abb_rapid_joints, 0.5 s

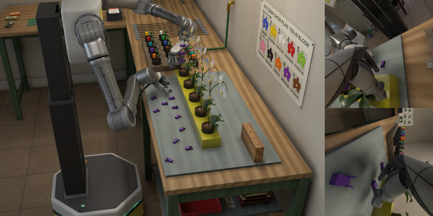R joints 13 31 -68 121 -8 -48 -22, 449 10 28, 71 3 -71, -4 100 0, 13, tips 16 30 122, 18 72 124, 7 47 81, -11 43 72. L joints 52 49 -60 102 107 -80 -99, 527 150 87, 10 -18 -98, 87 50 -1, 16, tips 16 -28 123, 17 -74 124, 7 -47 80, -11 -44 71. Torso joints 810. Base. Camera 133 -1901 1163, 12 83 -54, 99 -16 -2
T_ROB_R: MoveAbsJ [12.8,30.6,-67.8,121.4,-7.6,-47.7,-21.7], vmax, fine, tool0;
T_ROB_R: g_MoveTo 13.1;
T_ROB_R: Set_thumb [16.3,29.9,121.8];
T_ROB_R: Set_index [18.0,71.9,124.1];
T_ROB_R: Set_middle [6.6,46.5,80.6];
T_ROB_R: Set_ring [-10.8,43.4,71.7];
T_ROB_L: MoveAbsJ [52.5,49.2,-60.0,101.8,107.5,-79.7,-99.3], vmax, fine, tool0;
T_ROB_L: g_MoveTo 16.2;
T_ROB_L: Set_thumb [15.9,-27.9,122.6];
T_ROB_L: Set_index [17.3,-73.9,124.0];
T_ROB_L: Set_middle [7.1,-46.7,80.2];
T_ROB_L: Set_ring [-10.7,-43.6,71.1];
Set_torso [810.2];
Set_base [0.0,0.0,0.0];

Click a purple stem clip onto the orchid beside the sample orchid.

T_ROB_R: MoveAbsJ [12.6,30.8,-68.0,119.4,-7.3,-45.0,-22.2], vmax, fine, tool0;
T_ROB_R: Set_thumb [16.1,29.5,122.2];
T_ROB_R: Set_index [18.0,71.6,124.1];
T_ROB_R: Set_middle [6.5,46.6,80.7];
T_ROB_R: Set_ring [-10.8,43.3,71.9];
T_ROB_L: MoveAbsJ [52.5,49.1,-60.0,101.7,107.5,-79.7,-99.4], vmax, fine, tool0;
T_ROB_L: g_MoveTo 16.1;
T_ROB_L: Set_thumb [15.2,-27.8,122.5];
T_ROB_L: Set_index [17.1,-73.9,123.9];
T_ROB_L: Set_middle [7.1,-46.3,79.8];
T_ROB_L: Set_ring [-10.7,-43.7,71.1];
Set_base [0.0,0.1,0.0];
